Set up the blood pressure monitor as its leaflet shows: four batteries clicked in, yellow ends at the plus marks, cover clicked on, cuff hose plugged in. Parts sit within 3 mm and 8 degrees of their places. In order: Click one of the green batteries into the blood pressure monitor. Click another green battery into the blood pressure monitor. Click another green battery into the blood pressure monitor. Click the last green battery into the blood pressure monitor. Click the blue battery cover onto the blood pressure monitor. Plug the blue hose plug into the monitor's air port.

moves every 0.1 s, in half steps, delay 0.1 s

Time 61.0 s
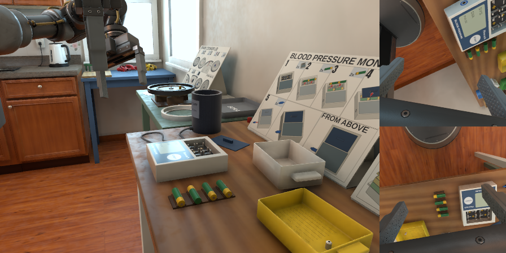C518 R462510362500600500464500593110e497438312 L459529413517587453589466469110e404487487

L500498496
hold
hold
hold
hold
R511506485500516500460e504490477 L518506487503494503460e529486491
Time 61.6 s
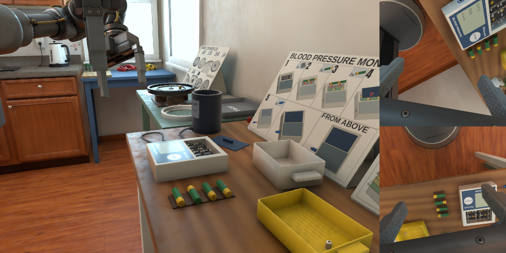C518 R462510363500600500464500593110e497438312 L460529412517587454587465465110e407485486

R523512466500536500460e507478450 L539516473507488508460e562472479
R540520442500560500460e509468422 L563526453512482515460e600454458
R555526424500578500460e511468404 L580532440515476518500e620440438
R560528415501586502464e525488403 L589534434517472517500e623434419
R557530414501590502500e537514407 L590536434519470516500e625438406
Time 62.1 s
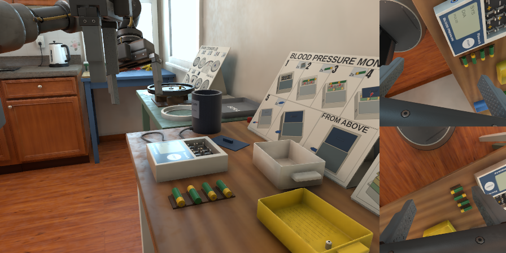C518 R470514352501600499503501600076e499433298 L471534404513592463594476474110e425477478

R556530417500590500500e539526410 L588536439518470514460e617454396
R559532418499590498500e521514409 L588536439518470514460e610470388
R558530416500592500500e513510405 L589536436518468513460e601470376
R557530414500592500500e515520404 L589536434519468512467e593482367
R557530414500590500500e517532408 L589534434521470509500e583496362
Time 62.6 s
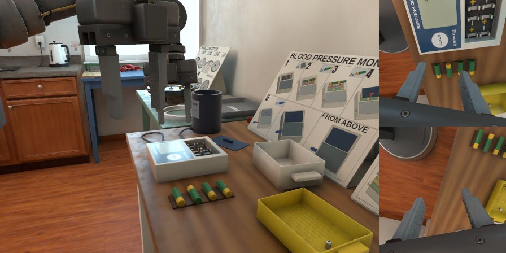C518 R485522330500600500576500566054e507436273 L495544388506598481600493499041e455465450

R559530418500588500500e505526411 L587538435519470510500e570498352
R558530421500590500500e492518411 L582548441518470508500e560510353
R552528423499586498500e492522417 L571558450517474504500e549532368
R541522438497566499500e496524439 L540560470
R531514456498546501500 L515556488504494499500
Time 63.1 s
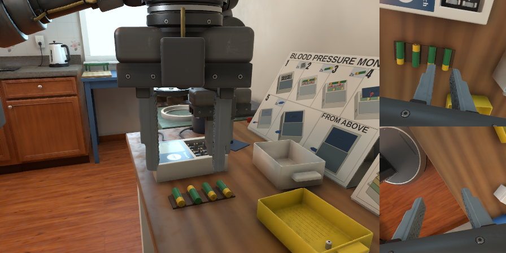C518 R500530308500600501599500490054e508443249 L516556372500600499597500524023e473467413

R516506481499526498500 L501536502500498500500
hold
L499500503
hold
L500502500
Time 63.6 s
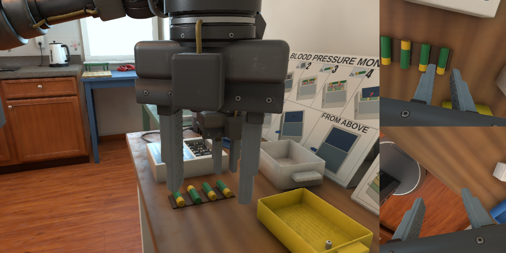C518 R504532302500600500595500468054e507446243 L518563371500600500596500526023e475473409

L500516500500498500500
L499530503500494500500
L497536503
L499532503
L498530501
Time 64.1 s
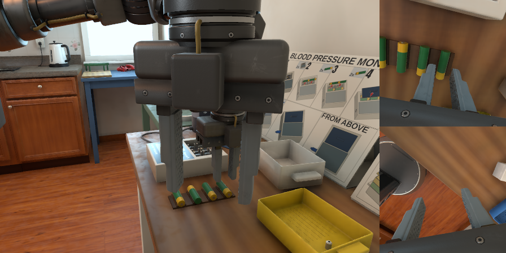C518 R504532302500600500595500468054e507446243 L518568371499600500596500529023e476477410

L499526498
L499516498
L500506500
hold
L498500501500498500477
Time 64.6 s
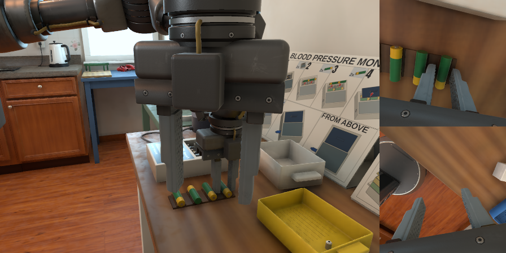C518 R504532302500600500595500468054e507446243 L518574371500600500596500529023e477481409

hold
hold
hold
hold
hold
L497478510
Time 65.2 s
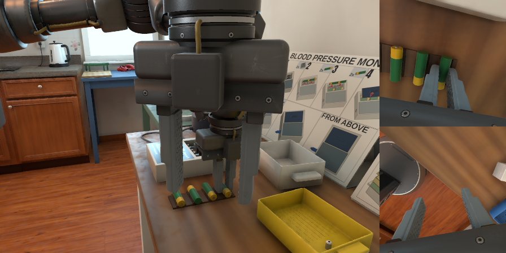C518 R504532302500600500595500468054e507446243 L518574371499600500596500530013e477481410

L494456519
L489430532
L483418545e475434546
L473432570
L466464592
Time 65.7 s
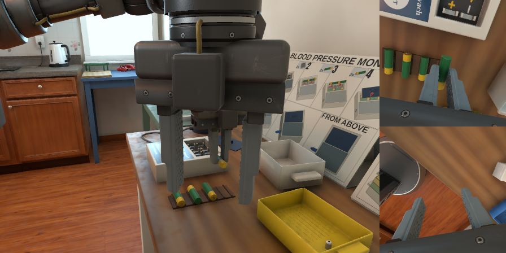C518 R504532302500600500595500468054e507446243 L515559379500600500596500529013e473471417

L463488606
L462500608500502500500
L462508602
L466512590e457500572
L476522560e474506544
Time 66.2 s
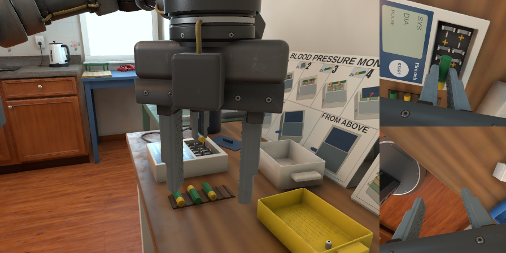C518 R504532303500600500595500468054e507446243 L505557406500600500596500529013e462467440

L488530530
L497522510
hold
hold
hold
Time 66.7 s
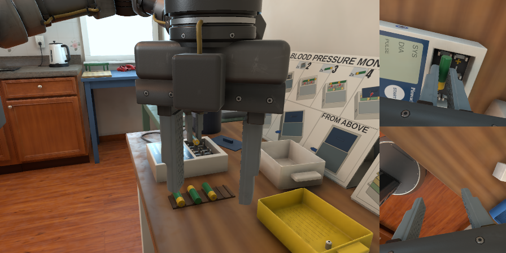C518 R504532302500600500595500468054e507446243 L503562412500600500596500529013e459469447

hold
hold
L499506503500498500500
L498514505
L498520505
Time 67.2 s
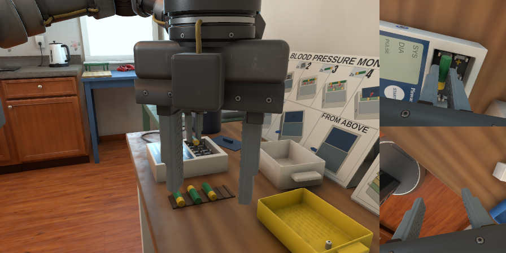C518 R504532302500600500595500468054e507446243 L503563412500600501596500530013e459469447

L501522502
L500524500
L500524500
L500514500
hold
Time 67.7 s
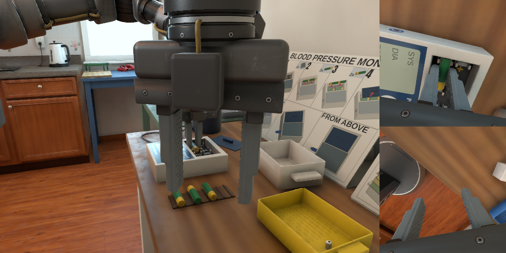C518 R504532302500600500595500468054e507446243 L503568412500600501596500530013e460473447

L500510500
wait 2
L500502500
L500496500
L500494500
R500500500
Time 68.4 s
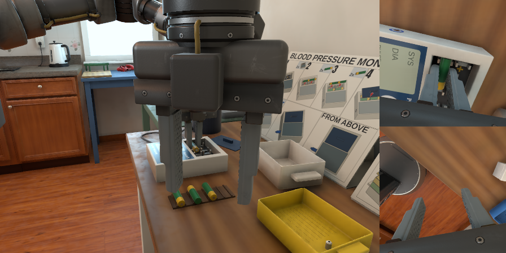C518 R504532302500600500595500468054e507446243 L503568412500600500595500530013e460473448

hold
hold
L500498500498500501514
L500498500498500501503
L498494501
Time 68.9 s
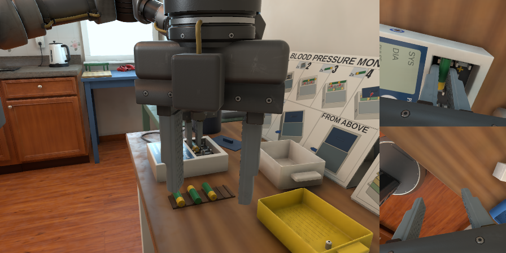C518 R504532302500600500595500468054e507446243 L503567413500600500596500529013e460473447

L497474499
L498456494
L505448474
L508456448
L513472416500502500500e531478439
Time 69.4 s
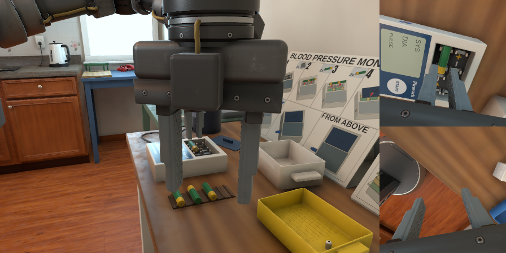C518 R504532303500600500595500468054e507446243 L503559409500600500596500530016e459468447

L517490393500504500507
L520500383
L519504382500502500500
L518508384500502500500
L517514393500504500500
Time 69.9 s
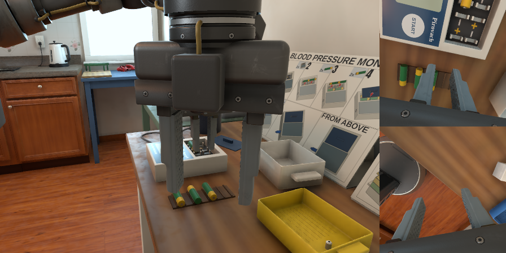C518 R504532302500600500595500468054e507446243 L508557381500600500596500527023e469467427

L512528429e522518434
L505538468
L500530494
hold
hold
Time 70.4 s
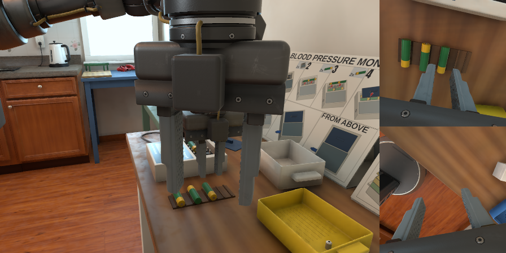C518 R504532303500600500595500468054e507446243 L510564368500600500597500526023e474472413

hold
hold
hold
L501516502500498500500
L500532504500496500500
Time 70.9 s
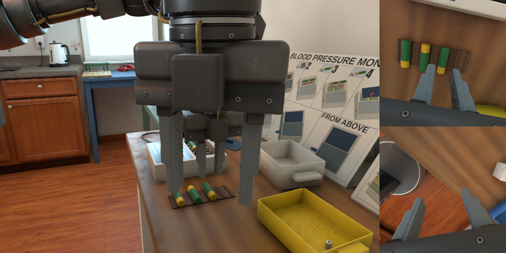C518 R504532302500600500595500468054e507446243 L510564368500600500597500526023e474472413

L499540503500496500500
L499534503
L498532501500498500500
L498526501
L500516500
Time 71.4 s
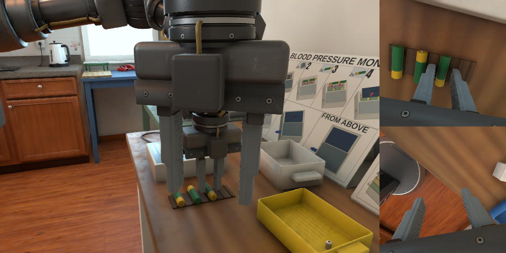C518 R504532302500600500595500468054e507446243 L510573369500600500596500529023e476478413

hold
hold
L500498500500500500477
hold
hold
hold
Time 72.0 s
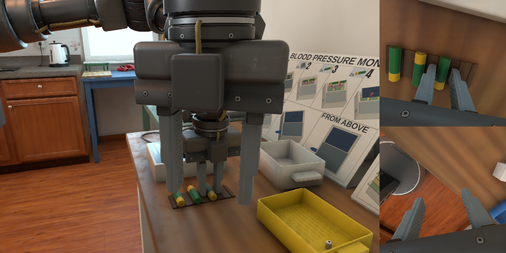C518 R504532302500600500595500468054e507446243 L510574369500600500596500529015e476480413

hold
hold
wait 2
L498478507
L497454516
L496426529
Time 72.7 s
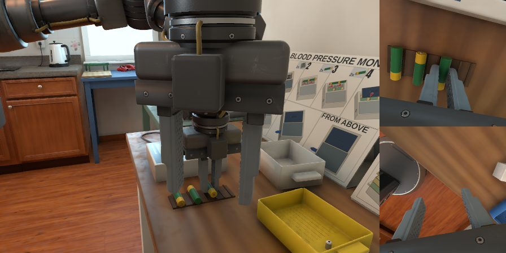C518 R504532302500600500595500468054e507446243 L510571370500600500596500529013e476479413

L494414547e474434540
L490434576e468446561
L489470600e465472577
L490498609e466494581
L491510600e469502571
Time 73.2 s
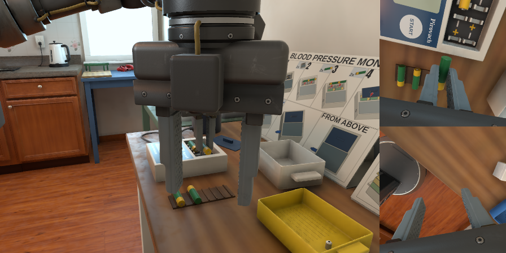C518 R504532302500600500595500468054e507446243 L508557388500600500596500529013e469467427

L493524567
L495532532
L497522510
L501508502
hold
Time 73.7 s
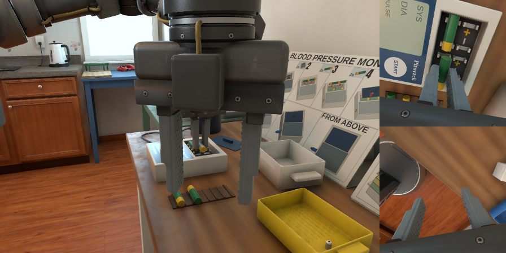C518 R504532302500600500595500468054e507446243 L507562400500600500596500529013e465470438

hold
L497504499
L496512500
L498518501
L498522501
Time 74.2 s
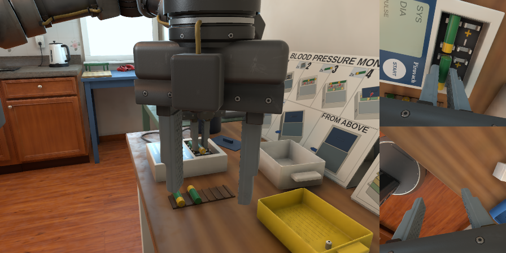C518 R504532302500600500595500468054e507446243 L506564400500600500596500529013e465470438

L500524500
L500524500
L500514500
hold
hold
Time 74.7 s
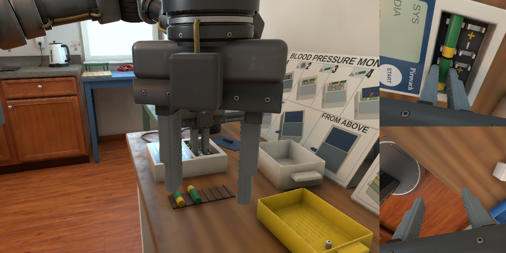C518 R504532302500600500595500468054e507446243 L506568400500600500596500529013e466474438

hold
L500502500
L500496500
hold
L500496500
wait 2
L500496500500502500515
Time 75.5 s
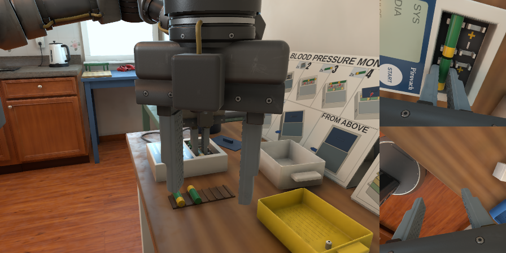C518 R504532302500600500595500468054e507446243 L506568400500600500596500529013e465474438

L500496500500502500503
L498486501
L498472501
L497458493
L497448480500498500500
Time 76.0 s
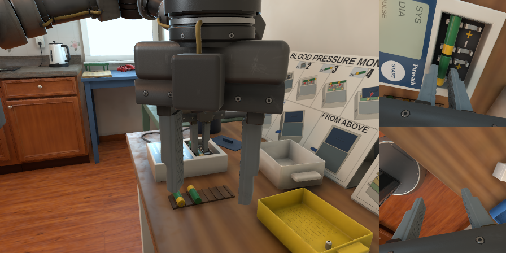C518 R504532302500600500595500468054e507446243 L506564400500600500596500528016e465472439

L494456455
L493478426e518480451
L490496405501498502507
L489500397
L488506400500498500500
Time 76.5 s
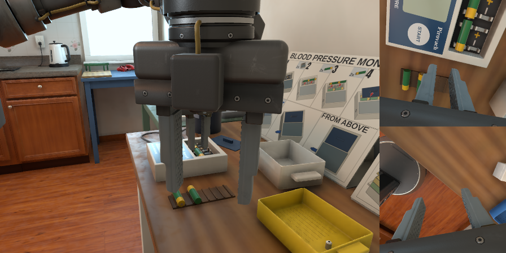C518 R504532302500600500595500468054e507446243 L504556383500600501595500530023e467466429

L488514406500498500500
L490524429
L495534463
L498532490
hold
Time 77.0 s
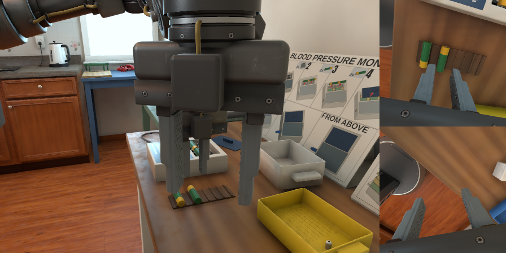C518 R504532302500600500595500468054e507446243 L502562365500600501595500531023e474470415

L499504503
hold
hold
L501516502
L500532504
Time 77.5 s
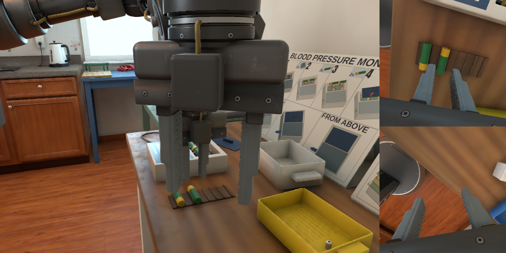C518 R504532302500600500595500468054e507446243 L502564366500600501595500531023e474472415

L498538505
L499534503e504518499
L500532500
L499528498
L499516498
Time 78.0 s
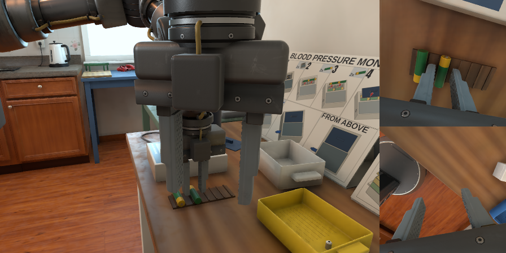C518 R504532302500600500595500468054e507446243 L502573366500600501595500531023e475478414

hold
hold
L499498503500500500477
hold
L500500500
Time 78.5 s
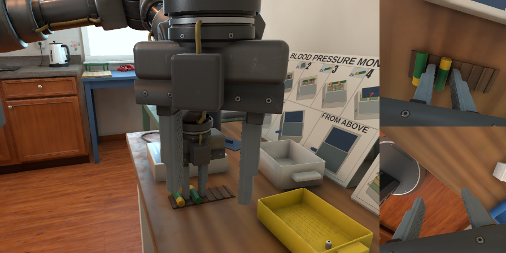C518 R504532302500600500595500468054e507446243 L502574366500600501595500531023e475479414

hold
hold
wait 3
L501484508
L503464518
L503436531
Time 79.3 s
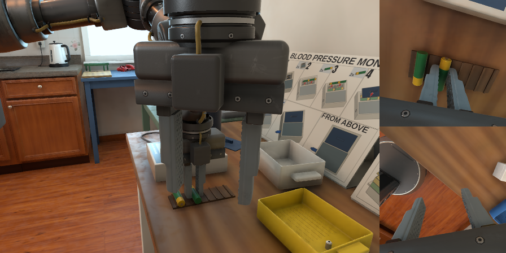C518 R504532302500600500595500468054e507446243 L502573367500600501595500531013e475478415

L503422542
L508430566
L511452581500502500500e470462556
L513478596e469476561
L515496603e470490563
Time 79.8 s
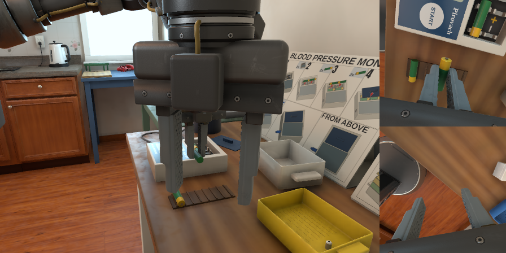C518 R504532302500600500595500468054e507446243 L504557381500600500595500530013e469467426

L514506606
L514506604
L512506594
L511510581
L508520555
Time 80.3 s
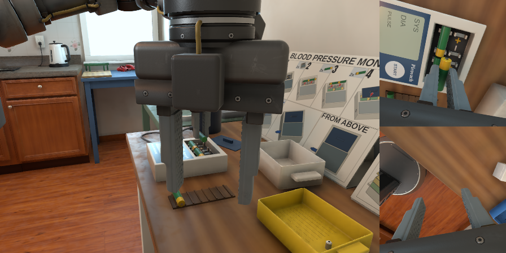C518 R504532303500600500595500468054e507446243 L508558407500600500595500530013e462467442

L504530526
L501522508
hold
hold
hold
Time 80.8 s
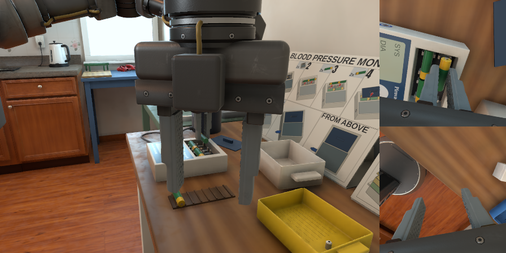C518 R504532302500600500595500468054e507446243 L509562415500600501595500530013e461470445

hold
L500506500500502500500
L499512498
L499518498500502500500
L500522500
